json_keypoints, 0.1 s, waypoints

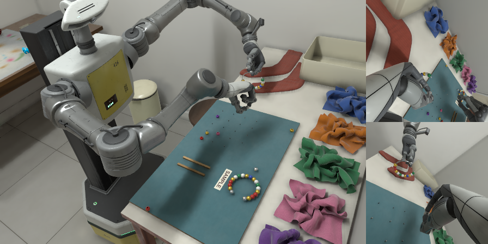R 658 94 119, 37 11 -92, 48 83 29, 0, tips 18 39 122, 19 62 123, 7 49 68, -11 47 60. L 603 308 139, 1 -98 -17, -58 -14 80, 1, tips 17 -39 134, 17 -63 135, 7 -49 68, -11 -47 60. Camera 888 -717 786, -41 64 -65, 89 45 -11
{"right": {"points": [613.2, 80.8, 229.5, 652.9, 85.9, 115.9, 662.7, 102.8, 121.9], "thumb": [17.7, 38.7, 121.8], "index": [18.9, 61.8, 123.2], "middle": [7.0, 48.8, 68.0], "ring": [-10.8, 46.6, 60.3]}, "left": {"points": [602.7, 426.2, 159.6, 597.2, 306.5, 147.2, 609.6, 309.5, 130.2], "thumb": [16.6, -38.7, 134.0], "index": [17.2, -63.2, 135.4], "middle": [7.1, -49.1, 67.5], "ring": [-11.1, -46.9, 60.4]}}

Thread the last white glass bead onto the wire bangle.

{"right": {"points": [606.2, 136.6, 237.9, 643.2, 141.3, 123.4, 653.0, 157.8, 129.0], "thumb": [17.7, 45.3, 118.9], "index": [20.1, 55.2, 120.3], "middle": [7.0, 47.9, 68.6], "ring": [-10.8, 45.9, 62.0]}, "left": {"points": [602.9, 425.6, 161.6, 597.5, 306.2, 147.0, 609.2, 309.3, 131.1], "thumb": [23.6, -53.8, 128.8], "index": [20.0, -46.2, 128.4], "middle": [7.0, -49.2, 67.5], "ring": [-11.1, -47.0, 60.4]}}
